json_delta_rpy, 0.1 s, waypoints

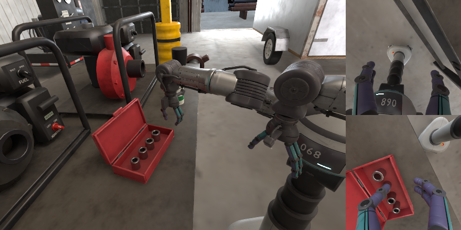R 304 -368 123, -1 0 -100, -29 96 0, 37, tips 0 -27 97, 8 22 97, -8 22 97. L 272 -46 177, 0 0 -100, 0 -100 0, 83, tips 0 50 96, 8 -49 97, -8 -49 97. Camera 596 53 473, -48 -69 -54, -80 60 -5

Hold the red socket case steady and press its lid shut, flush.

{"right": {"position": {"x": 64.0, "y": 27.4, "z": -8.4}, "rotation": {"roll": 0.1, "pitch": -0.5, "yaw": 2.2}, "grip": 0.14, "thumb": {"thumb_x": 0.0, "thumb_y": 19.4, "thumb_z": -6.0}, "index": {"index_x": 0.0, "index_y": -16.2, "index_z": -5.0}, "middle": {"middle_x": 0.0, "middle_y": -16.2, "middle_z": -5.0}}, "left": {"position": {"x": 0.4, "y": 0.1, "z": 0.7}}}
